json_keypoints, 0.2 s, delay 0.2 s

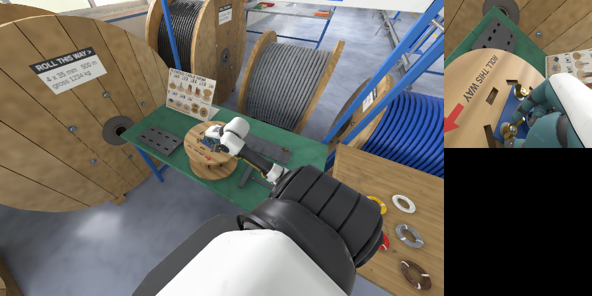R 439 -333 983, 16 -7 -99, 96 23 14, 9, tips 12 30 125, 16 63 126, 6 44 74, -10 40 66, -21 39 59. Base. Head -41 51. Camera 47 -56 1546, 47 -41 -78, -66 -76 0
{"arm": {"points": [419.7, -325.2, 1101.4, 424.8, -336.5, 981.2, 452.5, -329.8, 985.2], "thumb": [12.3, 29.8, 124.6], "index": [15.6, 63.3, 125.5], "middle": [6.2, 43.9, 74.1], "ring": [-9.8, 40.2, 65.8], "little": [-20.9, 39.2, 59.4]}, "base": [0.0, 0.0, 0.000], "head": [-0.714, 0.891]}

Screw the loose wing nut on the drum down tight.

{"arm": {"points": [419.9, -324.2, 1101.2, 428.0, -326.3, 980.8, 450.3, -339.5, 985.4], "thumb": [17.3, 31.8, 123.5], "index": [14.7, 62.7, 125.0], "middle": [6.1, 43.5, 73.9], "little": [-20.6, 39.3, 59.5]}, "base": [-0.1, 0.0, 0.000]}
